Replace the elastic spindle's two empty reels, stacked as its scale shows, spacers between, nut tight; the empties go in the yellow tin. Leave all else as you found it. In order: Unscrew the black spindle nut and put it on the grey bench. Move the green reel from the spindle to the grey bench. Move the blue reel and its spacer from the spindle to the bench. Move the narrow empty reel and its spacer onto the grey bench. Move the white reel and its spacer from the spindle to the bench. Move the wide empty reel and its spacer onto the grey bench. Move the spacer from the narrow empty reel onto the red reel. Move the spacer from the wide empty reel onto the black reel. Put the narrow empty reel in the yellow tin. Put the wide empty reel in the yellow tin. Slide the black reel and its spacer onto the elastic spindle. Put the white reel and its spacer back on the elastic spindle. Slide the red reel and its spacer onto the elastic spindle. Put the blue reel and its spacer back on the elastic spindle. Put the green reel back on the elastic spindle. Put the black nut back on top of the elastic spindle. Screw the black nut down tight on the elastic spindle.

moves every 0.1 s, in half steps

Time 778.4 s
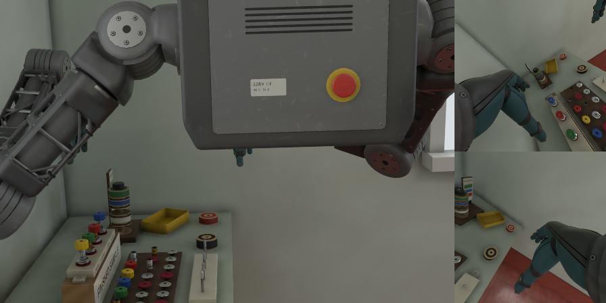C512 R506587627500600501499499600096t515488623i521606624m504606625r487607622e583570564 L416574589499600501501501400096t515512623i521394624m504394625r487393622e409570487

hold
B503500495
B512500482
B524500464
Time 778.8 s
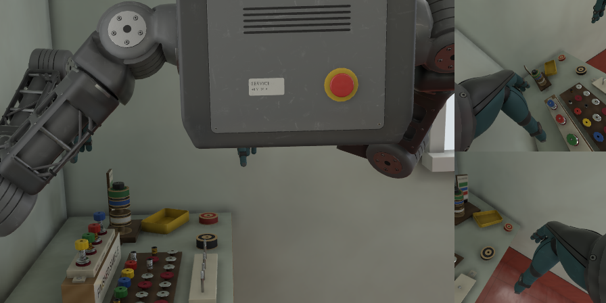C512 R510587630500600501502499600096t515488623i521606624m504606625r487607622e584570564 L419574595499600500498500400096t515512623i521394624m504394625r487393622e409570491

B534500448
B542502437
B545504432
B544506433
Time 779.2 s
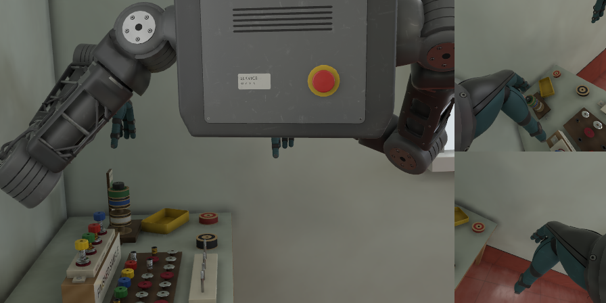C512 R534587649500600501520499598096t515488623i521606624m504606625r487607622e595570570 L438573631499600501479500402096t515512623i521394624m504394625r487393622e409570527

B539507439
B531507450
B521506466
B509503485
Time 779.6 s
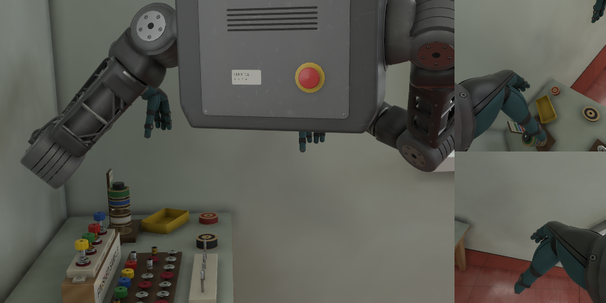C512 R551586659500600501532499595096t515488623i521606624m504606625r487607622e602570573 L454573653499600501467500405096t515512623i521394624m504394625r487393622e412570558

hold
hold
hold
hold
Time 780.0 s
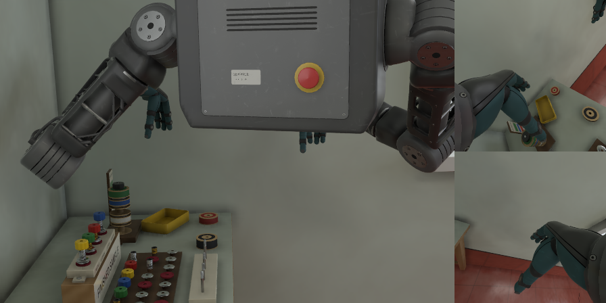C512 R551587659501600501533499595096t515488623i521606624m504606625r487607622e603570573 L454574653500600501467501406096t515512623i521394624m504394625r487393622e412570559

hold
hold
hold
R500492500e500494500 L500492500e500494500
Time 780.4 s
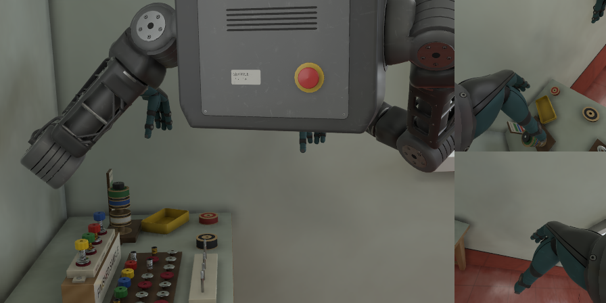C512 R551587659501600501533499595096t515488623i521606624m504606625r487607622e603570573 L454574653500600501467500406096t515512623i521394624m504394625r487393622e413570559

R500480500e500480500 L500480500e500480500
R500466500e500464500 L500466500e500464500
R500454500e500456502 L500454502e500456502
R500444500e499452504 L500444500e497452508
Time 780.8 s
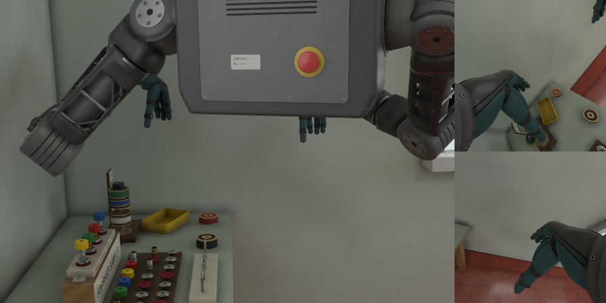C512 R551579659501600501533499595096t515488623i521606624m504606625r487607622e603564573 L454565653500600501467501406096t515512623i521394624m504394625r487393622e412564559

R500448500e498454504 L500448500e497454506
R500456502e498458500 L500456500e500458500
R500460500e500458500 L500462500e502460498
R500458500e500456500 L500458500e500458500
